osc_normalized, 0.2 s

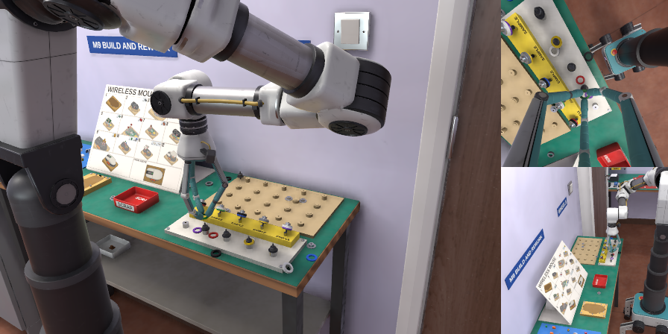R 330 -30 68, 0 -1 -100, -57 82 -1, 11, tips 0 -10 199, 10 6 199, -12 7 199. Camera -268 -622 545, 73 55 -40, 58 -81 -5

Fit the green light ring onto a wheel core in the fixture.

[-0.005, -0.013, -0.062, 0.000, 0.000, 0.000, 1.00, 0.000, 0.000, 0.000, 0.000, 0.000, 0.000, 0.000, 0.000, 0.000]
